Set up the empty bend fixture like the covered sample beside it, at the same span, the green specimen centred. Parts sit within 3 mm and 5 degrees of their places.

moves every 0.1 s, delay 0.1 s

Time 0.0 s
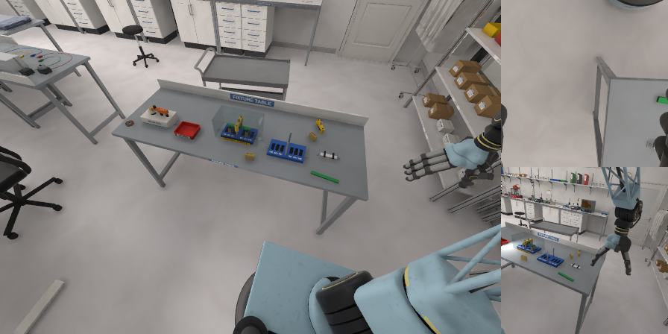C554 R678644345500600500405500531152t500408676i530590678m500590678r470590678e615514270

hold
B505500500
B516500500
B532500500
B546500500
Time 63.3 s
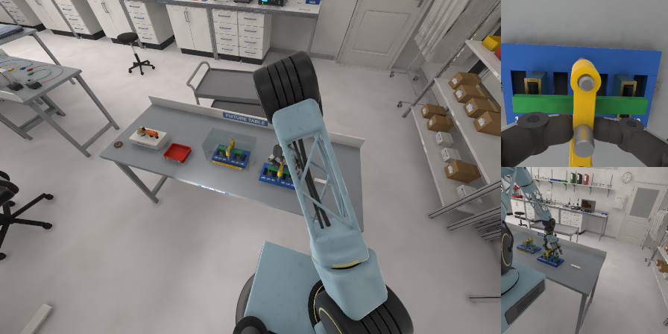C554 R547712408505600499595495470011t500480658i530598675m500515660r470599675e521553339

R500505500e501504503
R500504500e501503503
Re500501501
hold
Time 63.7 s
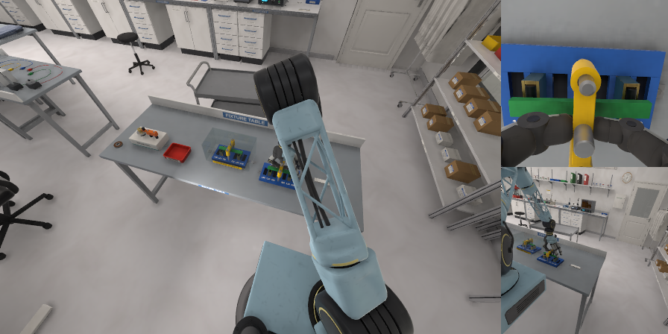C554 R547714408505600499595495470011t500480658i530596676m500515660r470599675e521555340

hold
R500500500t500507497m500488494
Rt500501500m500498500
Rt500499500m500500501
R500501500m500500499
Rt500499499m500500499
Rt500499499m500500499
R500500500t500495500m500504500
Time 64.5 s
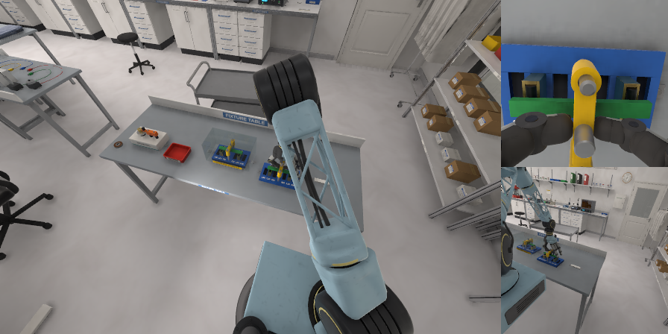C554 R547714408505600499595495470016t500478658i530596676m500517661r470599675e521555340

Rt500491500i500514492m500510499r500512492
Rt500489501i500517491m500513499r500515491
Rt500494501i500516490m500508500r500516490
Rt500498500i500515490r500514490
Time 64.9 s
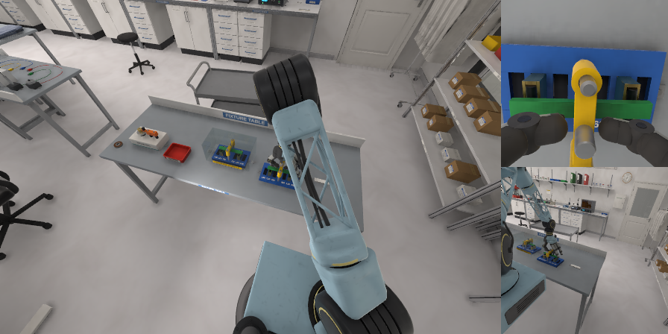C554 R547714408505600499595495470031t500471658i530606670m500525660r470608669e521555340

Ri500513490
Rt500501500
Rr500505496
R500495500i500504497
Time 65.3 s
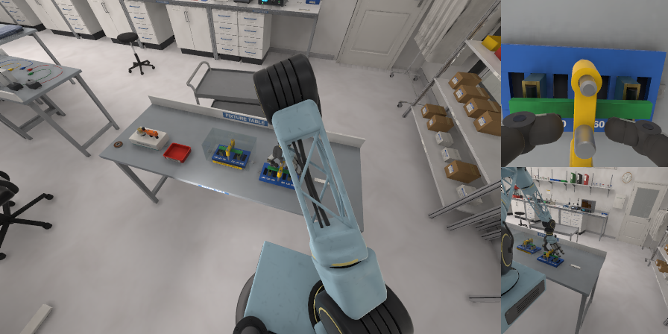C554 R547714408505600499595495470037t500469658i530622660m500529660r470620661e521555340

R500485500r500503497
R500473500i500502498
R500465500i500501499
R501457502
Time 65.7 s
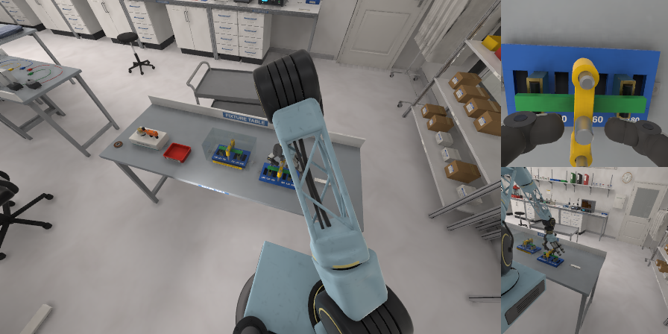C554 R547707408505600499595495470036t500469658i530624657m500529660r470624657e521549336

R502450506
R504448514
R508452523
R509462527
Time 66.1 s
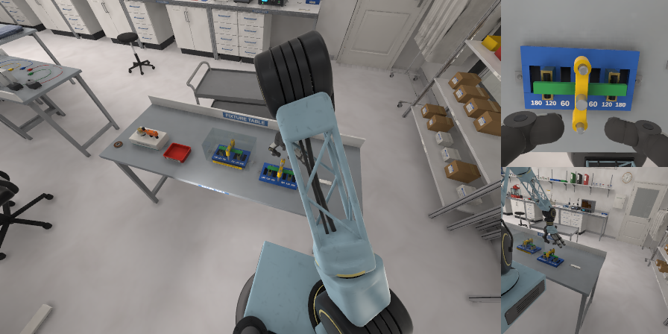C553 R548687412505600500595495470036t500469658i530624657m500529660r470624657e522540329

R508474523
R505484515
hold
hold
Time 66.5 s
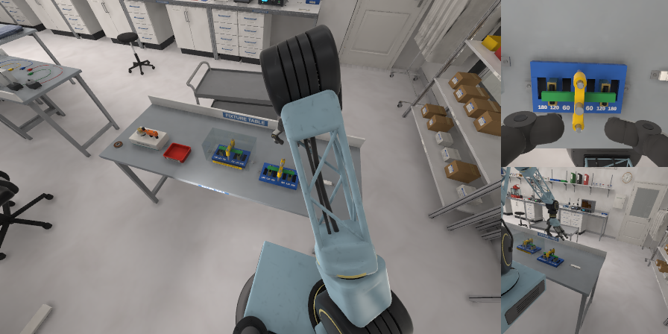C554 R551677420505600499595495470036t500469658i530624657m500529660r470624657e524540329

hold
R500500500
hold
hold
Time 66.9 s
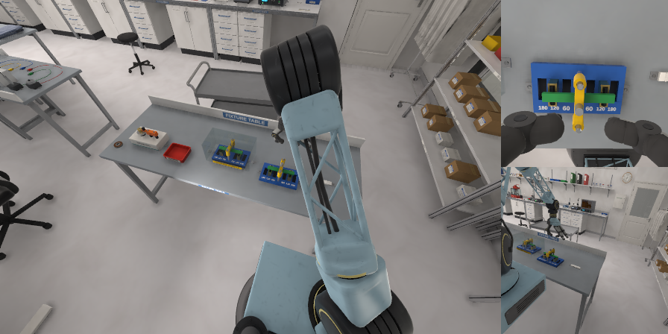C554 R551677420505600499595495470036t500469658i530624657m500529660r470624657e524540330

hold
hold
hold
hold
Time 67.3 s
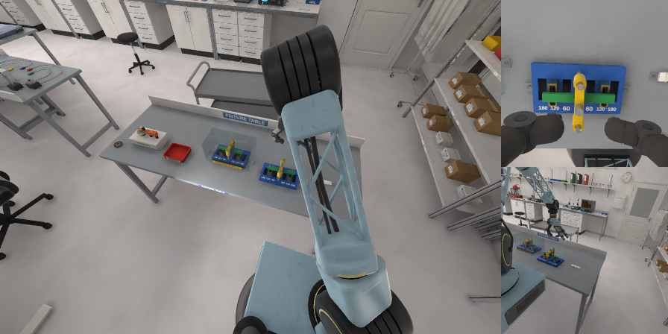C554 R551677420505600499595495470036t500469658i530624657m500529660r470624657e524540330

hold
hold
hold
hold
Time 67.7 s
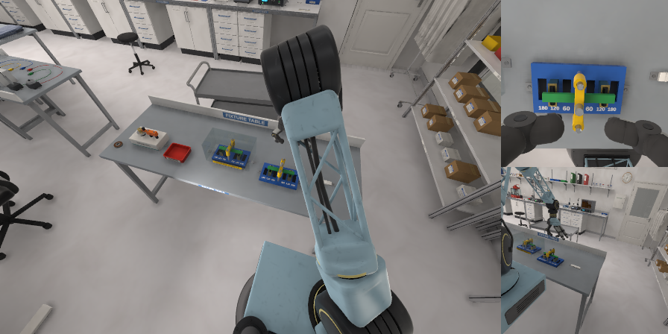C554 R551677420505600499595495470036t500469658i530624657m500529660r470624657e524540330

done
